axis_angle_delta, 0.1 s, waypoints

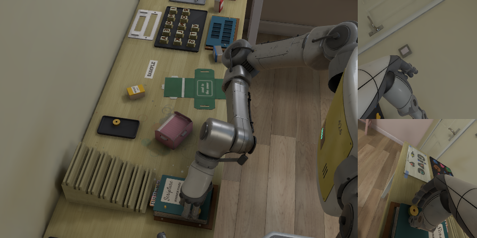R 407 31 59, 1 -1 -100, 36 93 -1, 28, tips 15 28 134, 26 73 136, 7 73 135, -11 46 67. L 486 331 371, 79 -60 12, -61 -79 -2, 104, tips 9 10 133, 25 -112 135, 6 -113 135, -11 -113 131. Base. Camera 360 665 1176, 10 -64 -76, -98 -17 1

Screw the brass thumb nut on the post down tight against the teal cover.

right position: 0.2 -0.1 0.1; rotation: 0.00 0.02 1.00 37.7; gripper: 2.8; thumb: 0.0 0.0 0.0; index: 0.1 0.0 0.0; middle: 0.0 0.0 0.0; ring: 0.0 -0.1 0.2
left position: 0.0 0.0 0.0; rotation: 0.74 -0.66 0.08 0.1; thumb: 0.0 0.0 0.0
base: 0.1 0.0 0.0
